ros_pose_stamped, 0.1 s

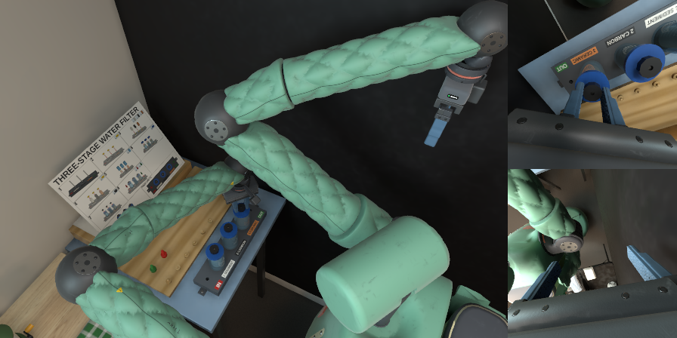R 103 -365 1523, 0 0 -100, 0 -100 0, 110. L 549 -255 1014, 0 1 -100, 59 81 0, 28. Base. Camera 133 316 2059, 34 -54 -77, -86 -51 -2
right_pose: {position: {x: 0.1027, y: -0.3651, z: 1.5226}, orientation: {x: -1.000, y: 0.000, z: 0.001, w: 0.001}}
right_gripper: {position: 0.1100}
left_pose: {position: {x: 0.5495, y: -0.2549, z: 1.0143}, orientation: {x: -0.308, y: -0.951, z: -0.002, w: 0.002}}
left_gripper: {position: 0.0285}
base: {forward: 0.0000, left: 0.0000, turn_left: 0.000}

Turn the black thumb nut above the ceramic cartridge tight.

right_pose: {position: {x: 0.1026, y: -0.3652, z: 1.5224}, orientation: {x: -1.000, y: 0.000, z: 0.001, w: 0.000}}
left_pose: {position: {x: 0.5496, y: -0.2555, z: 1.0148}, orientation: {x: -0.530, y: -0.848, z: 0.002, w: 0.002}}
left_gripper: {position: 0.0225}
base: {forward: 0.0001, left: 0.0000, turn_left: 0.000}
